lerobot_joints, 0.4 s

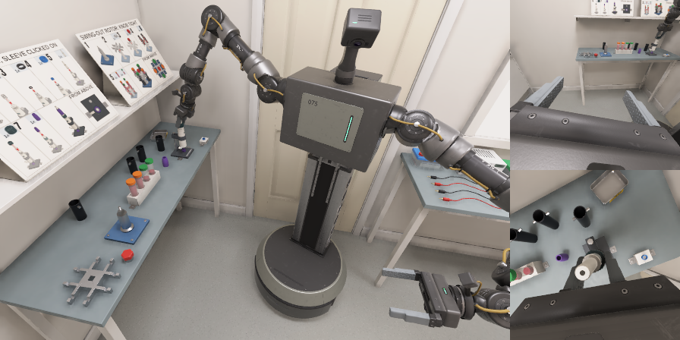R joints 16 127 -73 121 -27 -16 -5, 165 -727 184, 8 -41 -91, -98 -20 0, 34. L joints 36 73 -47 97 -27 47 -138, 511 351 229, 31 -93 -20, -94 -27 -20, 110. Torso joints 742. Base. Camera 972 235 828, -67 -42 -61, -55 83 4
{"right_j1.pos": 15.8, "right_j2.pos": 126.5, "right_j3.pos": -73.1, "right_j4.pos": 120.6, "right_j5.pos": -27.3, "right_j6.pos": -15.7, "right_j7.pos": -5.4, "right_grip.pos": 31, "left_j1.pos": 35.7, "left_j2.pos": 73.5, "left_j3.pos": -46.7, "left_j4.pos": 96.5, "left_j5.pos": -26.8, "left_j6.pos": 46.9, "left_j7.pos": -138.0, "left_grip.pos": 100, "t1.pos": 741.8, "forward.pos": 0.0, "left.pos": 0.0, "turn_left.pos": 0.0}

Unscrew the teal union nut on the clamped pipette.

{"right_j1.pos": 26.6, "right_j2.pos": 129.0, "right_j3.pos": -93.1, "right_j4.pos": 112.2, "right_j5.pos": -1.1, "right_j6.pos": 6.4, "right_j7.pos": -69.5, "right_grip.pos": 0, "left_j1.pos": 35.9, "left_j2.pos": 73.4, "left_j3.pos": -46.8, "left_j4.pos": 96.4, "left_j5.pos": -27.0, "left_j6.pos": 46.8, "left_j7.pos": -138.1, "left_grip.pos": 100, "t1.pos": 741.7, "forward.pos": 0.0, "left.pos": 0.0, "turn_left.pos": 0.0}
